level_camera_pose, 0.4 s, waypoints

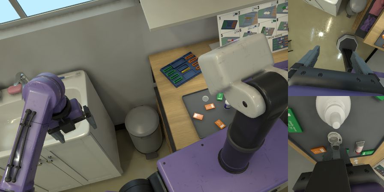R 374 998 618, 36 93 10, -26 0 96, 25. L -295 623 321, 0 100 0, 92 0 40, 94. Base. Camera 1827, -12 82 56, 99 14 0
R594750404536593510474500596025 L426656330500600500592500540094 B500500500

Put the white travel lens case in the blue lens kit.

R584737412535593511473499596022 L426656330500600500591500540094
